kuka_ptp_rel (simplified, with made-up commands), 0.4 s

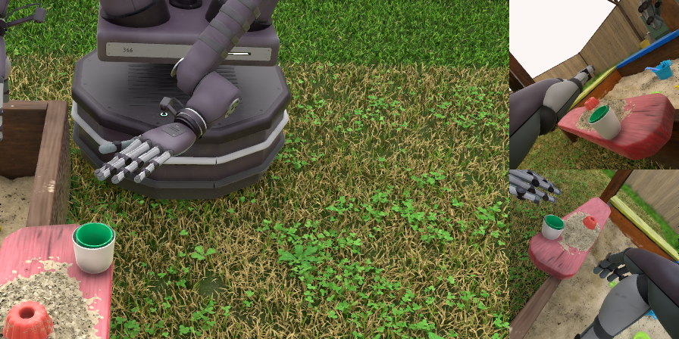R joints 4 19 -12 113 -21 7 -1, 592 -387 469, 0 0 -100, 100 0 0, 114, tips 15 -24 137, 21 109 141, 4 109 141, -13 110 136, -28 111 118. L joints -9 62 15 95 -20 -31 -20, 718 -138 387, 40 -40 -82, -61 55 -57, 28, tips 61 -118 83, 26 -152 119, 4 -171 117, -18 -161 111, -41 -136 96. Torso joints 55. Camera 1827 -152 1204, -81 17 -56, 14 99 10

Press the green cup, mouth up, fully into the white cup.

L: PTP_REL {A1 0.06, A2 -0.05, A3 0.00, A4 0.11, A5 -0.04, A6 -0.06, A7 0.00}
L: GRIP(30.8)
L: SET_index({index_x 0.4, index_y -2.2, index_z -2.6})
L: SET_middle({middle_x 0.0, middle_y 0.8, middle_z 0.0})
